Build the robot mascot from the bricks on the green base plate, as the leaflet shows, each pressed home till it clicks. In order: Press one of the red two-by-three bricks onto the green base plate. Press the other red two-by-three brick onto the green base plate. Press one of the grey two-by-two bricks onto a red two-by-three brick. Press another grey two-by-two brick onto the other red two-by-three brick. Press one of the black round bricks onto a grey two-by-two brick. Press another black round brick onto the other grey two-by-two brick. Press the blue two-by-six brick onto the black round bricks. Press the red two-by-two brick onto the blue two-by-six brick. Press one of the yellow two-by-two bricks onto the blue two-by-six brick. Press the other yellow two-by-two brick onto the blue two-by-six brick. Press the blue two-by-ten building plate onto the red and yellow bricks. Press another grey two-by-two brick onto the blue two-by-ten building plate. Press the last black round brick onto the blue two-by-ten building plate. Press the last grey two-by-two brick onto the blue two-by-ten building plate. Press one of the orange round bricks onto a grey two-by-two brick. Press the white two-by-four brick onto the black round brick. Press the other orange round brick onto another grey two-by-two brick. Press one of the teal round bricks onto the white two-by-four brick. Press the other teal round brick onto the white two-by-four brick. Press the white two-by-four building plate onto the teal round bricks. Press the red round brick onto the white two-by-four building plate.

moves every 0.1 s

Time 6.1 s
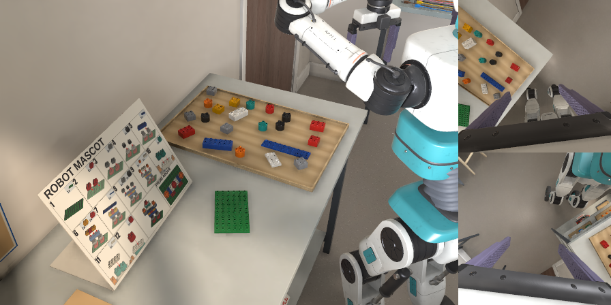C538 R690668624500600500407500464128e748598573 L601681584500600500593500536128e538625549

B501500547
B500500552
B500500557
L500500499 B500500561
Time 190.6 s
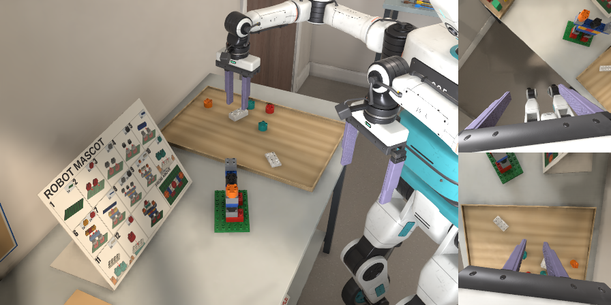C538 R504712578500600500419500558044e568649617 L571681452500600500459500591128e612625390

R503515550500508500500
R503517548500509500500
R503521546500509500500
R503525542501509500500
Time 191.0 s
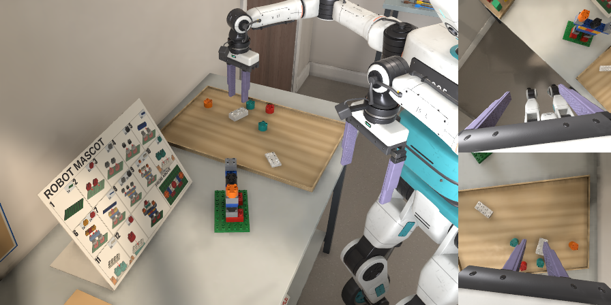C538 R505720599500600499427500568044e576649623 L571681452500600500459500591128e612625390

R502528534501508500500
R501529524500507500500
R501527513500505500500
R500522505501503500500
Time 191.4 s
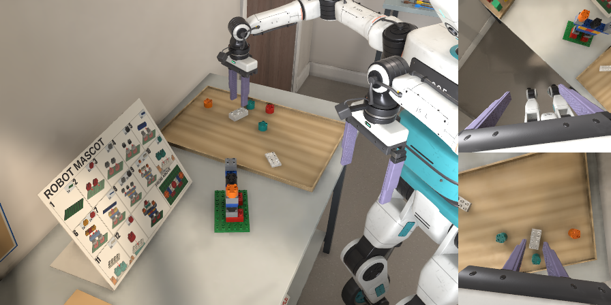C538 R506731610500600499434501575044e578649623 L571681452500600500459500591128e612625390

R500515501
R500510500
hold
hold
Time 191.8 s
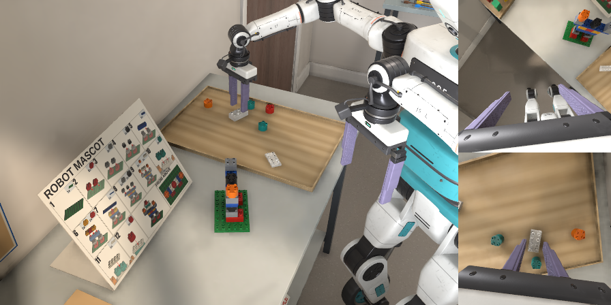C538 R506738611501600500436500577044e577650623 L571681452500600500459500591128e612625390

hold
hold
hold
R499506500
R499513500
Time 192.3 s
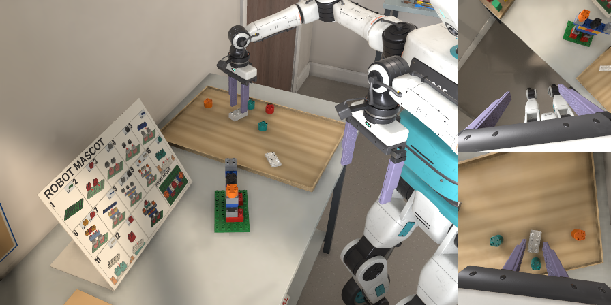C538 R505739611500600500436500577044e576650623 L571681452500600500459500591128e612625390

R500516500
R500515499
R500511500
R500507500
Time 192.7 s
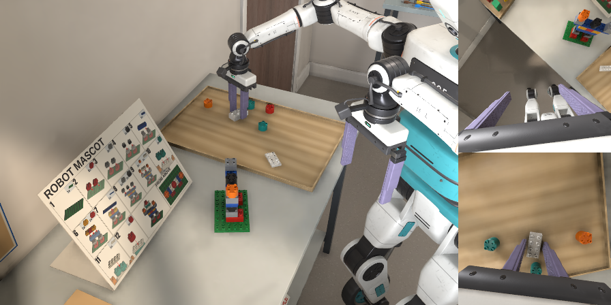C538 R505745611500600500436500577044e575651622 L571681452500600500459500591128e612625390

hold
hold
hold
R500500500500500501460
R500500500500500501460
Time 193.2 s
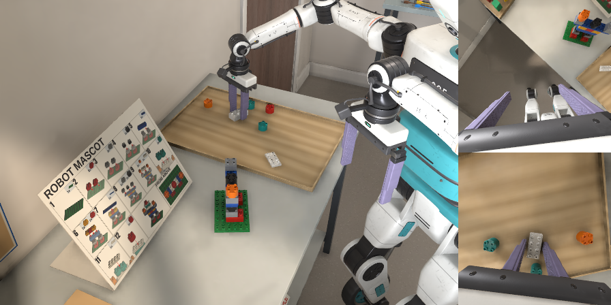C538 R505745611500600500436499576044e575651622 L571681452500600500459500591128e612625390

R500500501500500500460
R500500501500500500460
hold
hold
R500497500
